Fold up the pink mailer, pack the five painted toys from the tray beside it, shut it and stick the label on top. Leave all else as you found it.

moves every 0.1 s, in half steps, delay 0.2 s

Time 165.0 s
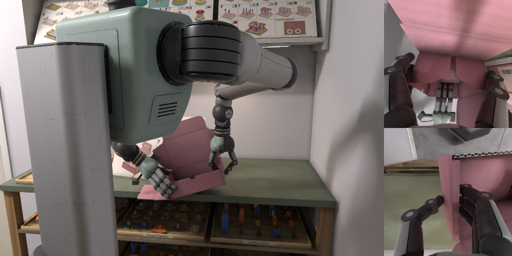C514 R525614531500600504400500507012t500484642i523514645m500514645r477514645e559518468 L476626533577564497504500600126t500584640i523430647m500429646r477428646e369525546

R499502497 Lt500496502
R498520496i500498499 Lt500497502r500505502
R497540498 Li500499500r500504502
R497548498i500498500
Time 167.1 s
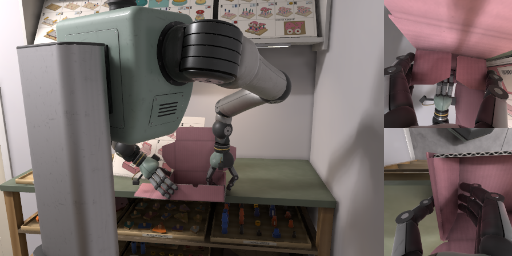C514 R524629531500600504400499507041t500469644i523532647m500528647r477527646e555527469 L477626533576564497504500600126t500582641i523433648m500432647r477430646e369525546

Lt500492504r500506501
Lt500492504i500504501m500508501
Ri500500501m500499500 Lt500494503i500502500m500505500r500503500
R497500501501504498500t500503500i500501500m500495500r500496500 Li500501500m500504500r500502500
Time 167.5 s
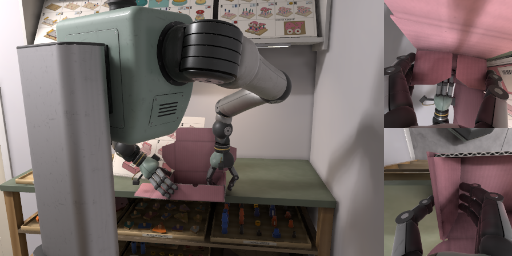C514 R524629531500600504400499507041t500470645i523529647m500529647r477527646e556527469 L477626533577564497504500600126t500583641i523434647m500433647r477432646e369525546

R493504505503506499500t500505500 Lt500494503i500501500m500503501
R493504508502506504500t500505500m500494500r500495500 Li500501500m500503501
R500500504502504508500t500505500m500494500r500501500 Li500501500
R504500500504502509500t500499500m500494500r500501500 Lt500495503
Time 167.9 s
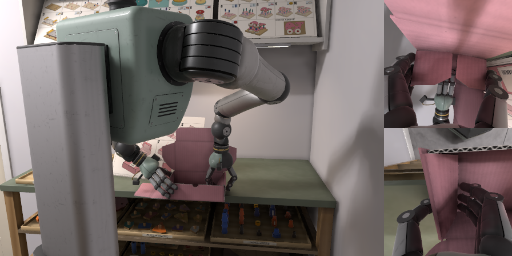C514 R523630533498600505401498511033t500474645i523530647m500524647r477524646e554528469 L476626534576564497503500600126t500583641i523434647m500433646r477431646e369525546

R506500497502500508500t500508497i500496499m500496498r500496499 Lm500503501
R505498496502500508500t500519493i500490498m500491497r500489498 Li500500501
R505496499502500508500t500528487i500484496m500486494r500484495
R503496499500500507500t500526488m500485495r500487496
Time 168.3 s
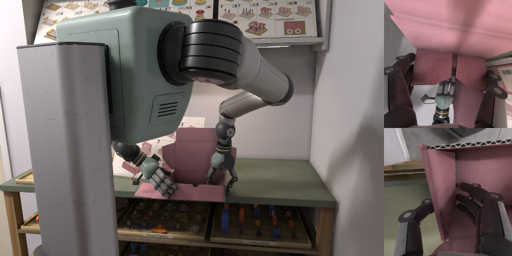C514 R524630533492600506401492512021t500481643i523524645m500519646r477519645e558529467 L476626533576565497503500600126t500584641i523433647m500432646r477431646e369525546

R499496497500500507500t500522490i500489497m500486496r500488496
R498496496502498508500t500516494i500493499r500491498
R499496497502498508500t500516493i500494499m500490497r500490497 Lt500494503i500501500
R499496497500500507500t500517492i500494499m500488496r500489496
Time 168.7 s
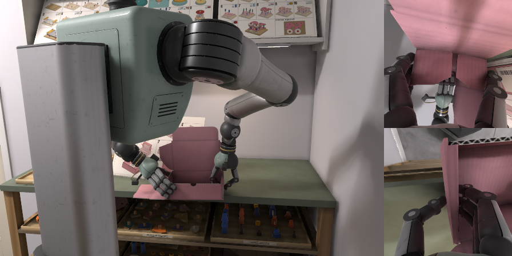C514 R526630533487599507402487511004t500490640i523513643m500512644r477512644e560529465 L476626533576565498503500600126t500584641i523433647m500432646r477431645e368525546

R499496497500500507500i500494498m500487496r500488496
R498496499t500518492i500493498
R498496499m500487495r500487495
Rt500519491i500492497m500486495
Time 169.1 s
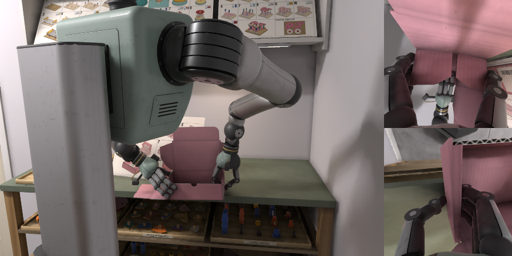C514 R526630533484598507402483511003t500490641i523512643m500511645r477511645e561529464 L476626533576564498503500600126t500584641i523433647m500432646r477431645e369525546

Ri500491496r500486494
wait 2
R497498498 Lt500496502m500502501r500502501
R497500498 L503498499t500499500m500501500r500501500
R497502498502498501500 L502498501t500501500i500499500m500499500r500499500
R497502498 L496496502t500501500
R499500497t500519491i500490495 L467486504500506500500t500500499i500498500m500499500r500499500
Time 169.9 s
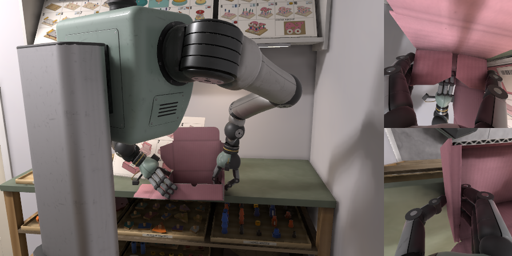C514 R526630533484598507402483510003t500490642i523512644m500511646r477511645e561530464 L476626534576564497504500600126t500586640i523433647m500432646r477430645e369525546

L436474507500510500500t500500499i500498500m500499500r500499500
R500498496 L421470505500510500500i500494499m500495500r500495500
L424466495501508498500t500503498i500490497m500490498r500491498
L439458465500506496500t500504497i500488495m500488495r500489496
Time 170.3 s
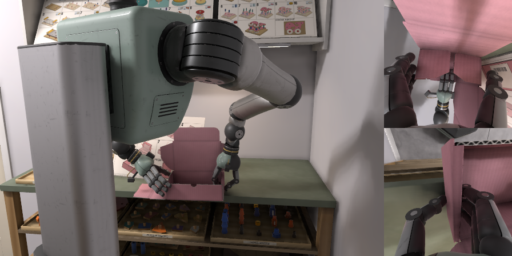C514 R526631533483598507402483510003t500491642i523512644m500511646r477511645e561530464 L465622535576564493509500600126t500586639i523429647m500429646r477427645e359518540

Rt500518491i500488494 L459454439500502493500t500506495i500488493m500488493r500489494
L479470453t500508493i500488492m500488492r500489493
L494488483r500492494
Lt500504497i500494496
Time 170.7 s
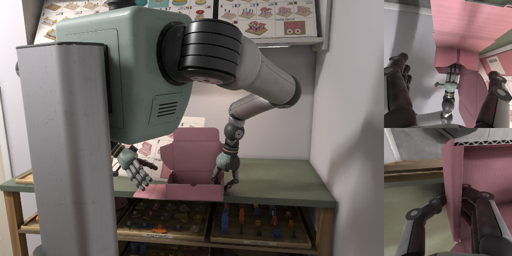C514 R526631533484598507402483510003t500491642i523512644m500511646r477511645e561530464 L455614528578562492511500599126t500589636i523417641m500417641r477416641e348511531

Lt500501500
Lt500498502
hold
hold
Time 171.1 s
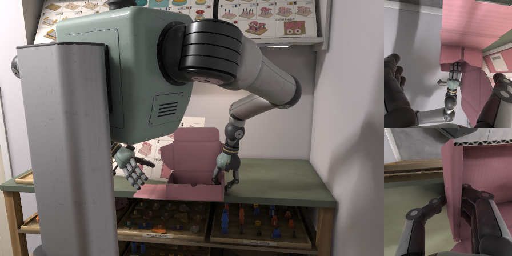C514 R526631533484598507402483510003t500490642i523512644m500511646r477511645e561530464 L455614527578562491511500599126t500594633i523410636m500410636r477410636e348510531

L500498496
Rt500517492i500487493 L499498495
R499496497 L499498495
L499498495
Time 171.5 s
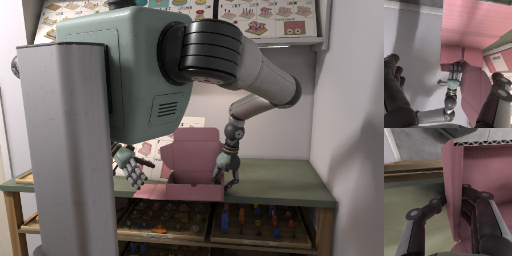C514 R526631533484598507402483510003t500490642i523512644m500511646r477511645e561530464 L454614527578562491511500599126t500592634i523410636m500410636r477410636e348510531

hold
hold
R500498500500496500500 L541490477500494500500t500499501i500502501m500502501r500501501
R500496504499492502500 L581482459500488500500t500495504i500506504m500505504r500504504
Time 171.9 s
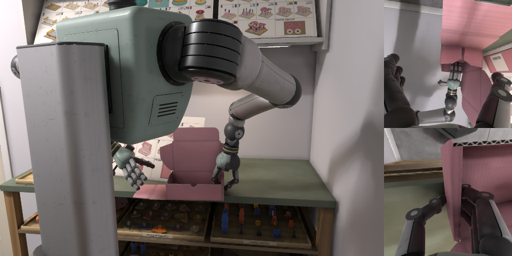C514 R526631533484598507402483510003t500490642i523512643m500511646r477511645e561530464 L454614526578562491511500599126t500592634i523410636m500410636r477410636e348510530

R500498507499492502500 L599482456501486503500t500492506i500509506m500508506r500508506
R500498507500492500500t500517492i500486492m500487494r500485493 L601486461501488505500t500489507i500511507m500511507r500511507
R499498506502490501500 L603490469504494509500t500488507i500512507m500512507r500512507
R500498504502492501500 L603496478506498513500t500488506i500511505m500512505r500512505
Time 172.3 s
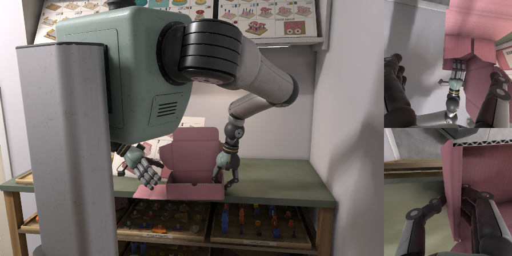C514 R526631534483598506402483505003t500490642i523512643m500511646r477511645e559529466 L471611519578563498503500600126t500587638i523416641m500415640r477415640e360520541

R499498502500496500500 L606498480506498513500t500489504i500511503m500512503r500512503
R498498499500498500500 L605502478507500516500t500491502m500510501r500510501
L586506471510500522500i500506501r500506501e645524544
L570506462516498525500t500497500i500503500m500502500e661512537
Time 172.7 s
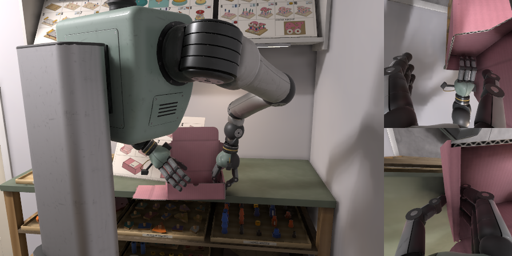C514 R525631536483598505402483500003t500490643i523511643m500511646r477511645e557529467 L497611514571570503501495600123t500573645i523431647m500432647r477431646e385531552

R500496496 L563506463517496526500t500498500r500501500e680502525
L564504470514498520500t500499501m500501500r500502500e661506505
L567506481509498512500t500491503i500504501m500506501r500506501
Rt500516493i500486492m500488495 L562512489t500498500i500499500m500499500r500499500
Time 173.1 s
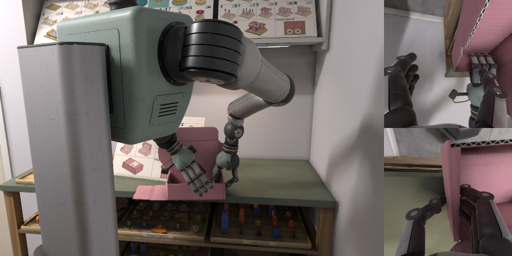C514 R526631536483598505402483500003t500490643i523511643m500511646r477511645e558529467 L512612507559580512502484599118t500570645i523434647m500434647r477434647e420533557

L555510493i500499500m500498500r500498500
L531506495501500503500
hold
hold
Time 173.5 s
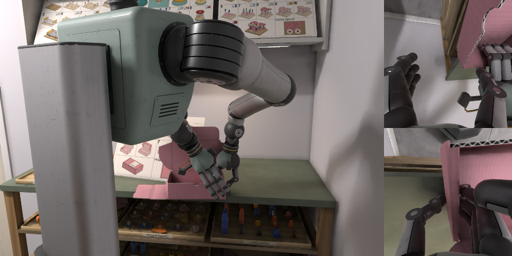C514 R526631536483598505402483500003t500490643i523511643m500511646r477511645e558529467 L523614506556581514501483598114t500567646i523434647m500434647r477434647e434536554

hold
L499498497
Ri500485491
R499502497 L501504498
R499506497 L504516498
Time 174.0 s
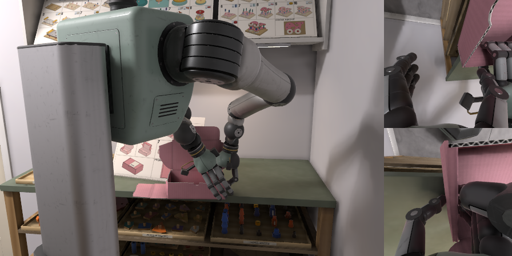C514 R525631536483598505402483500003t500490643i523511643m500511646r477511645e558529467 L523614506556582514501482598116t500567645i523434647m500434647r477434647e434536554

R499510497 L505520499
R499510497 L505516499
R499510497 L504514498
L503514499
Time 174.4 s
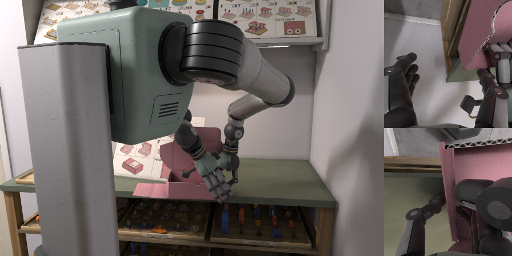C514 R525632536483598506402483500003t500490643i523510642m500511646r477511645e557530467 L525618506556582514501482598116t500568645i523434647m500434647r477434647e434537553

R499510497m500489496 L502516501t500499500
R499510497 L502518501
L502514501
Lt500497501
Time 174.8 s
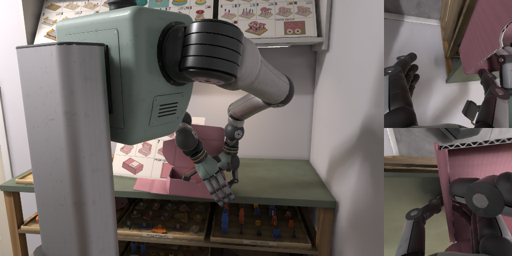C514 R526632536483598506402483500004t500489643i523510641m500510645r477510645e557530467 L525620506556581515501481598118t500570644i523434647m500434647r477434647e435539553

Ri500487493m500491497 L500500500t500497501
Lt500497501
Lt500497501
R498508496499500497500 L498496499
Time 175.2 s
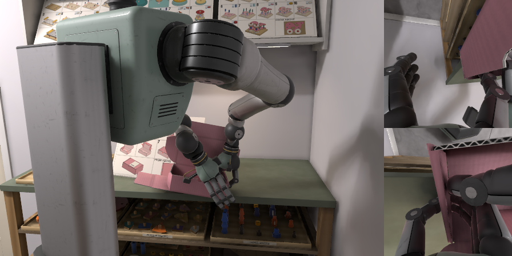C514 R526632536482598506402482500003t500489643i523509641m500510645r477510645e557530467 L525622506556582514501482598117t500569645i523434647m500434647r477434647e434539553

R498504496500500493500 L495488497t500497501
R498502496501500491500 L493482496
R498498496501502491500 L493478496t500498500
R499496497500502493500 L496474495t500499500e504484505
